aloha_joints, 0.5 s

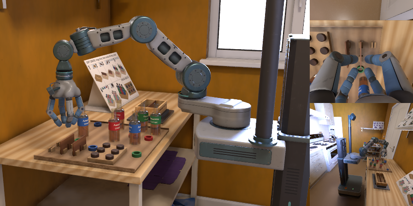R joints 15 -45 41 71 1 68 73, 637 196 921, 1 0 -100, 72 -69 0, 30, tips 0 -25 157, 25 0 157, 0 25 157, -25 0 157. Torso joints 570. Base. Camera -69 1365 1331, 29 -93 -25, -95 -30 1
[0.262, -0.786, 0.719, 1.233, 0.009, 1.185, 1.279, 0.19, 0.000, -0.025, 0.157, 0.025, 0.000, 0.157, 0.000, 0.025, 0.157, -0.025, 0.000, 0.157, 0.570, 0.000, 0.000, 0.000]

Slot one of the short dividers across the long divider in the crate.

[0.273, -0.801, 0.812, 1.297, 0.007, 1.029, 1.287, 0.19, 0.000, -0.024, 0.157, 0.025, 0.000, 0.157, 0.000, 0.025, 0.157, -0.025, 0.000, 0.157, 0.570, 0.000, 0.000, 0.000]
